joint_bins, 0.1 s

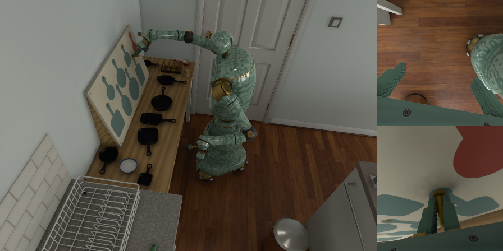R joints 103 25 -77 59 97 -71 -108, 759 -151 1076, 62 30 -73, -14 -87 -47, 11. L joints -42 25 34 124 72 -99 6, 160 457 696, 2 -1 -100, -24 -97 0, 110. Torso joints 269. Base. Camera 152 1544 2218, 7 -67 -73, -99 -14 4

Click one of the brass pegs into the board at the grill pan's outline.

128 127 128 127 128 128 128 58 128 128 128 128 128 128 128 255 128 128 128 128
